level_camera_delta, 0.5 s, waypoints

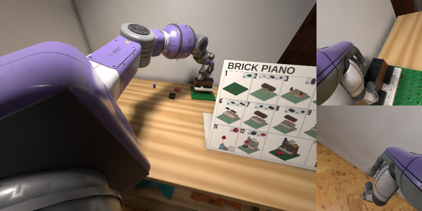R 527 65 -346, 1 100 0, 98 -1 -18, 7, tips 17 31 107, 18 63 108, 6 44 74, -10 40 66. L 259 312 605, 2 100 1, -79 3 -61, 23, tips 16 -20 107, 17 -73 107, 7 -43 74, -10 -40 66. Base. Head 60 40. Camera 392, 0 64 76, 100 0 0

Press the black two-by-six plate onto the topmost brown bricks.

R500500500500500500499t500501500i500500500m500500500r500500500 L500496500500500500491t501495500i501510501m500500500r500500500 B500500500
